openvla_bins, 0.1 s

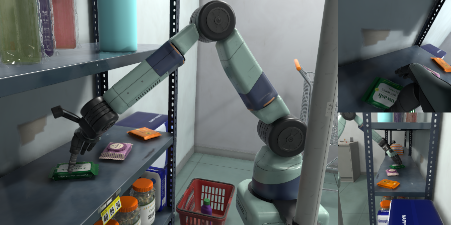R -295 142 976, -40 88 27, -19 -36 91, 96, tips 15 -12 123, 21 106 124, 4 106 125, -13 107 122, -28 104 102. Camera 1284, 2 -96 -27

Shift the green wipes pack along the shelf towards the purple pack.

128 134 130 126 129 124 255 128 128 128 128 128 128 128 128 128 128 128 128 128 128 128
